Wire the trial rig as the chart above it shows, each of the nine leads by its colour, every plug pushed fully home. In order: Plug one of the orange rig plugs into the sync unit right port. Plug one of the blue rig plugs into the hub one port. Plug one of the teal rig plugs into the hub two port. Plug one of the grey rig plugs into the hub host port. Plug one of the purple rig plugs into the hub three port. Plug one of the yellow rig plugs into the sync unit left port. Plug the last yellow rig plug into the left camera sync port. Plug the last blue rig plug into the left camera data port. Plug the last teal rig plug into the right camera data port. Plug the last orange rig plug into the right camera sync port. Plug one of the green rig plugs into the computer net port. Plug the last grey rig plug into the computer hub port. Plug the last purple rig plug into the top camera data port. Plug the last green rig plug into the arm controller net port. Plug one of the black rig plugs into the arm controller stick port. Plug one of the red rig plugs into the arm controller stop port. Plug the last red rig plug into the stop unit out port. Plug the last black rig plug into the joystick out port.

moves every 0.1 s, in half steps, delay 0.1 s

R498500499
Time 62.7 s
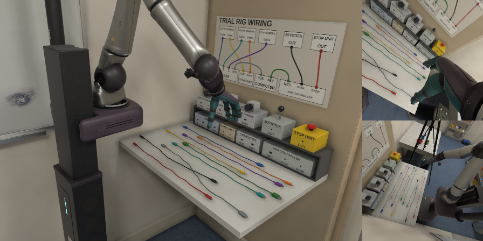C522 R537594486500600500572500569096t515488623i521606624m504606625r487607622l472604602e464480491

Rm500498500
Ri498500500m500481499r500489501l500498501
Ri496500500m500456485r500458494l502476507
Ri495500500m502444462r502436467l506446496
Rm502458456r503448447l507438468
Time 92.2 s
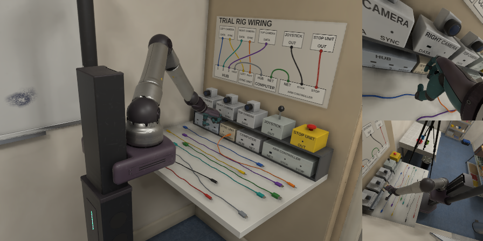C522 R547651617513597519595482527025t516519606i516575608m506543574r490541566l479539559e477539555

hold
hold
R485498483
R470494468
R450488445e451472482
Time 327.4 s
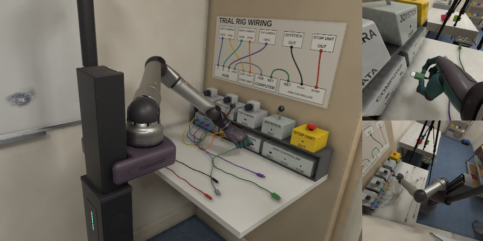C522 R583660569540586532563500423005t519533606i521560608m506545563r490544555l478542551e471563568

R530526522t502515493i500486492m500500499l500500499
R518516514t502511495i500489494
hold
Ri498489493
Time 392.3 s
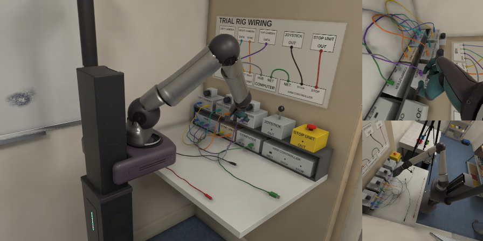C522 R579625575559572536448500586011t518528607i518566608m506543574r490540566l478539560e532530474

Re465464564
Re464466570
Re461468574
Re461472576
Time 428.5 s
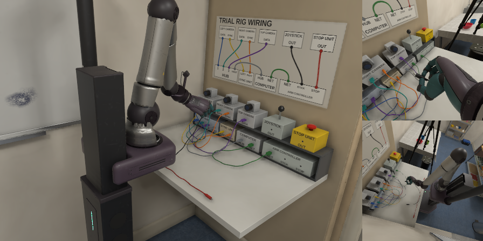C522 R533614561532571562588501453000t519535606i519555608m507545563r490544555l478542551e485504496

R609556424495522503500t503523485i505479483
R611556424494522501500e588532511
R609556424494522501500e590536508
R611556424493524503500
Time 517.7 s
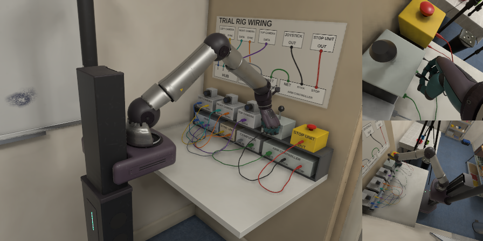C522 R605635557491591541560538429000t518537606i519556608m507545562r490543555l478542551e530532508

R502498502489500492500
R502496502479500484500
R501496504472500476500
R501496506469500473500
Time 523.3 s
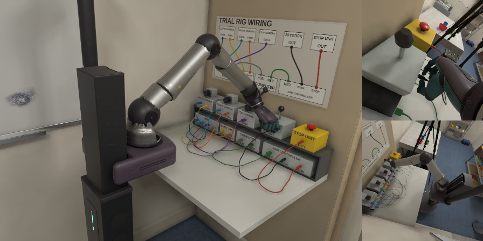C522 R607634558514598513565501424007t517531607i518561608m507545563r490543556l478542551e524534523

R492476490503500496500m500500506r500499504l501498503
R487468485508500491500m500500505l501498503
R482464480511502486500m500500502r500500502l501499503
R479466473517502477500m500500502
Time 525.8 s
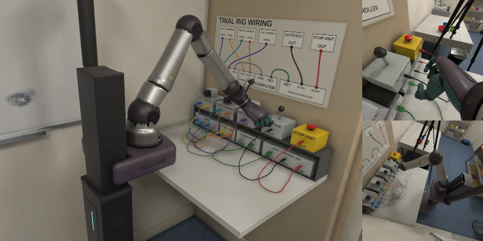C522 R595622553539586533563500423022t517521607i517572607m507544574r490540566l479539560e505518519

R399480578
R402490593
R407498600
R410502605
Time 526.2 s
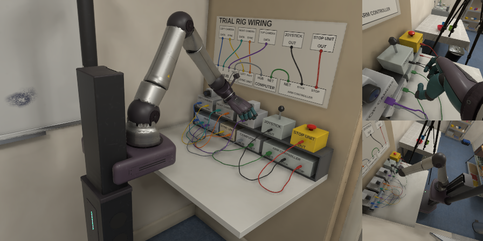C522 R580619566540586533563500423022t517521607i517572607m507544574r490540566l479539560e498516521

R412506607
R414504607
R412504607
R412504607e474530558
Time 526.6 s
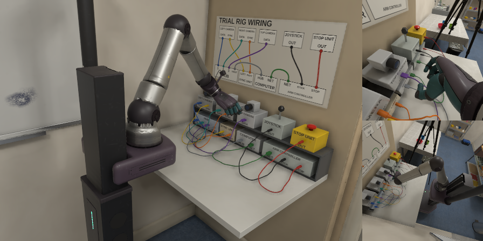C522 R566620583540586532563500422022t517521607i517572607m507544574r490540566l479539560e495518528

R412506607
R412504607
R414504607
R414504605
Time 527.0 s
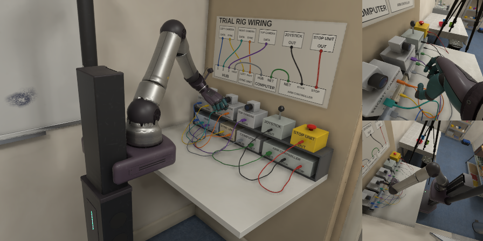C522 R552621601540586532563500422022t517521607i517572607m507544574r490540566l479539560e491523537

R417504602
R425504589
R439504574
R453502554
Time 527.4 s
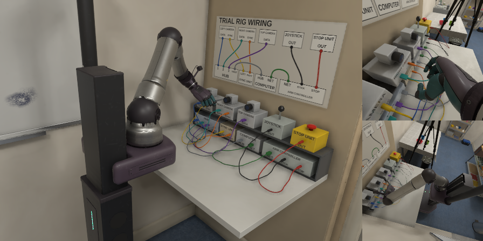C522 R540622617540586532563500422022t517521607i517572607m507544574r490540566l479539560e487531546

R466502540
R479500524
hold
hold
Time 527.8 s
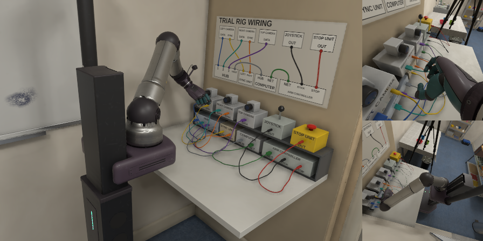C522 R535622624540586532563500422022t517521607i517572607m507544574r490540566l479539560e485535551

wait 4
R501496496
hold
hold
hold
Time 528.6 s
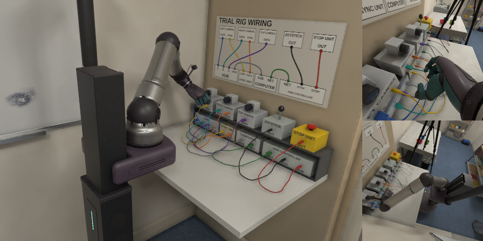C522 R534622624539586533563500423022t517521607i517572607m507544574r490540566l479539560e485536551

hold
R499498496
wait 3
R492490480t499495500i499506500
R483480462t498489509i498515514e484468477
R472466435t499482516i499526518
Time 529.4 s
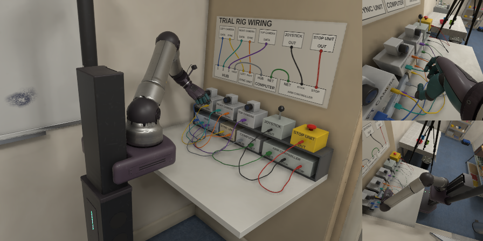C522 R534622623540586532563500423025t517519607i516575608m507544574r490540566l479539560e485535551

R461456417t499473515i500527513
R456450402t500477508
R451446395
R450444390t500495499
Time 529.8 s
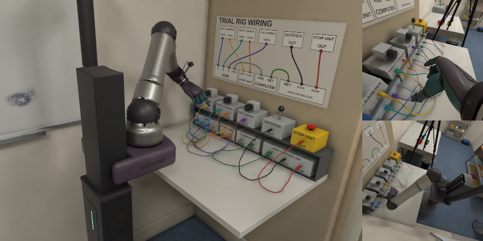C522 R528615611539586533563501423069t516491624i515605624m507544574r490540566l479539560e482525542

R449442388
R449442388
R448444390
R453448397
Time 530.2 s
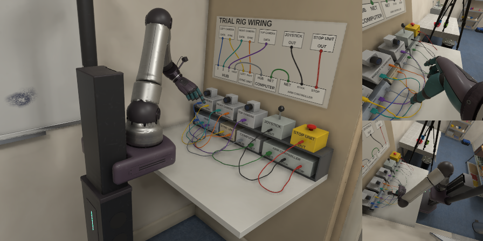C522 R520606594540586533564501423071t516488623i515606624m507544574r490540566l479539560e478513527

R457454408
R466462424
R475470442
R483480462
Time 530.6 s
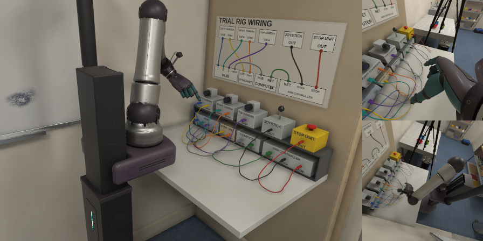C522 R513599580539586533564501423071t516488623i515606624m507544574r490540566l479539560e474506512

R492490480
hold
hold
hold
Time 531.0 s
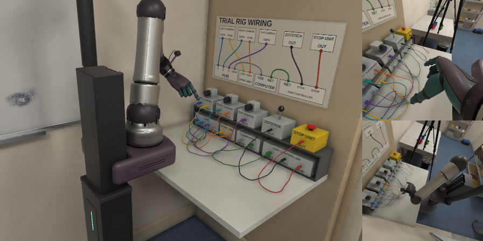C522 R511598577540586533563500423071t516488623i515606624m507544574r490540566l479539560e473505508

hold
hold
hold
hold
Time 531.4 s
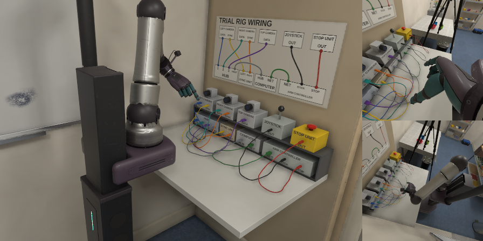C522 R511598577540586533563500423071t516488623i515606624m507544574r490540566l479539560e473505508

hold
hold
hold
hold
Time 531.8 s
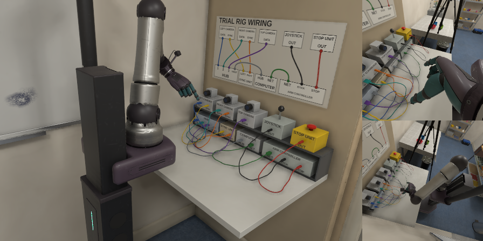C522 R511598577540586533563500423071t516488623i515606624m507544574r490540566l479539560e473505508

done
